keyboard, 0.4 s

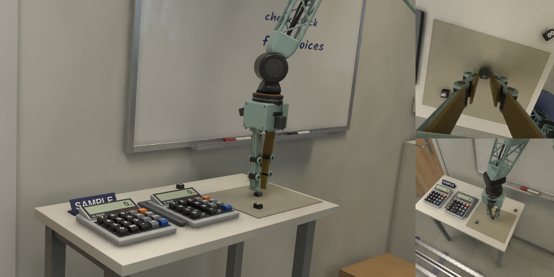R 186 400 1494, 0 100 -1, 64 1 77, 28. Base. Camera 1248, 1 19 98, 100 -8 0

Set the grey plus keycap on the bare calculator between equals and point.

> f11 s1
